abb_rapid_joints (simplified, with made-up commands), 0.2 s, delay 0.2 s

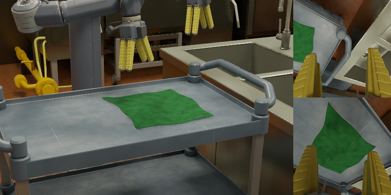R joints 60 52 -58 104 108 -117 79, 598 -346 965, 13 1 -99, -9 100 0, 110. L joints 92 10 -93 80 -126 104 -137, 657 -29 1042, 11 1 -99, -9 100 0, 110. Camera 1636 -1638 1466, -57 74 -35, 79 61 1
T_ROB_R: MoveAbsJ [60.4,51.7,-58.5,103.9,108.4,-117.1,78.9], v10, fine, tool0;
T_ROB_R: g_MoveTo 110.1;
T_ROB_L: MoveAbsJ [92.4,9.5,-93.1,79.6,-126.2,104.3,-137.4], v10, fine, tool0;
T_ROB_L: g_MoveTo 110.1;

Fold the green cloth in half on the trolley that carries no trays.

T_ROB_R: MoveAbsJ [58.2,46.6,-52.9,91.5,91.2,-108.4,76.4], v300, fine, tool0;
T_ROB_R: g_MoveTo 70.1;
T_ROB_L: MoveAbsJ [90.2,-2.6,-93.8,76.9,-132.2,99.2,-136.9], v400, fine, tool0;
T_ROB_L: g_MoveTo 70.1;
